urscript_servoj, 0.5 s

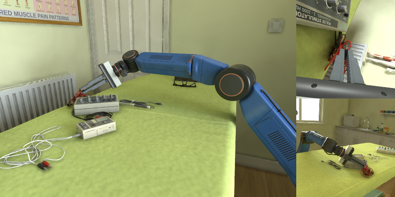R joints 58 38 52 60 62 19, 982 -812 64, 90 1 -44, 44 -7 90, 7. Camera 1036 144 306, -35 -89 -30, -93 37 -1
servoj([1.0100, 0.6612, 0.9098, 1.0503, 1.0763, 0.3363])
rq_move(241)

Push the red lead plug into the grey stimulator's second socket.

servoj([1.0086, 0.6368, 0.9976, 1.0790, 1.0653, 0.2776])
rq_move(255)
